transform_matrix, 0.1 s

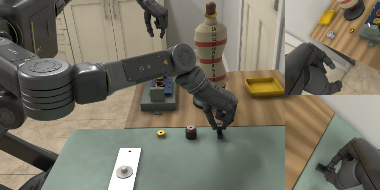R 645 -236 37, 0 0 -100, 100 -3 0, 1, tips 15 35 124, 16 57 125, 7 45 63, -10 43 56, -22 42 51. L 457 241 139, 0 0 -100, -86 51 0, 16, tips 15 -25 125, 15 -68 126, 7 -43 74, -10 -40 66, -21 -39 59. Base. Camera 560 -923 518, -14 87 -48, 99 10 -10
right matrix: 0.026 1.000 -0.001 0.645 1.000 -0.026 0.003 -0.236 0.003 -0.001 -1.000 0.037; gripper: 0.001; thumb: 0.015 0.035 0.124; index: 0.016 0.057 0.125; middle: 0.007 0.045 0.063; ring: -0.010 0.043 0.056; little: -0.022 0.042 0.051
left matrix: -0.513 -0.858 0.003 0.457 -0.858 0.513 0.003 0.241 -0.004 -0.001 -1.000 0.139; gripper: 0.016; thumb: 0.015 -0.025 0.125; index: 0.015 -0.068 0.126; middle: 0.007 -0.043 0.074; ring: -0.010 -0.040 0.066; little: -0.021 -0.039 0.059
base: 0.000 0.000 0.000

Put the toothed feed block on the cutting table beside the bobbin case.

right matrix: 0.027 1.000 0.002 0.646 1.000 -0.027 0.001 -0.235 0.001 0.002 -1.000 0.028; gripper: 0.000; thumb: 0.016 0.044 0.121; index: 0.018 0.048 0.122; ring: -0.010 0.044 0.056; little: -0.021 0.041 0.051
left matrix: -0.513 -0.858 0.003 0.457 -0.858 0.513 0.002 0.241 -0.003 -0.002 -1.000 0.139; middle: 0.007 -0.043 0.073; little: -0.022 -0.039 0.059
